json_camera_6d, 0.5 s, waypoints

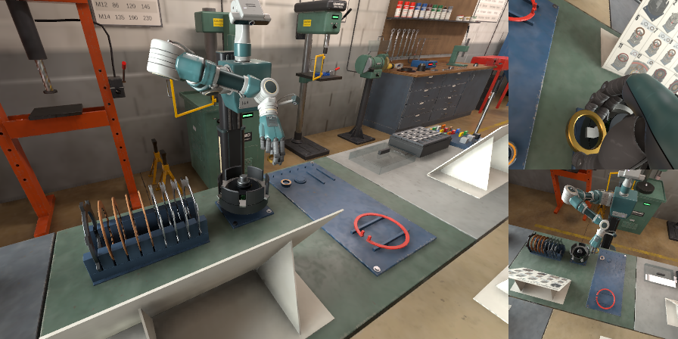R 70 -42 841, -1 87 49, 17 48 -86, 48, tips 15 14 124, 24 77 125, 6 76 125, -10 43 56, -22 42 51. Base. Camera 524, 2 -87 -49
{"arm": {"position": [0.070, -0.042, 0.841], "rotation": [0.985, -0.075, 0.156, 0.173, 0.480, -0.860], "gripper": 0.048, "thumb": [0.015, 0.014, 0.124], "index": [0.024, 0.077, 0.125], "middle": [0.006, 0.076, 0.125], "ring": [-0.010, 0.043, 0.056], "little": [-0.022, 0.042, 0.051]}, "base": [0.000, 0.000, 0.000]}

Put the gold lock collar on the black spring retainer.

{"arm": {"position": [-0.021, -0.007, 0.778], "rotation": [0.985, -0.073, 0.156, 0.172, 0.480, -0.860], "gripper": 0.033, "thumb": [0.017, 0.036, 0.120], "index": [0.023, 0.065, 0.124], "middle": [0.006, 0.066, 0.122], "ring": [-0.010, 0.044, 0.056], "little": [-0.022, 0.042, 0.051]}, "base": [0.000, 0.000, 0.000]}
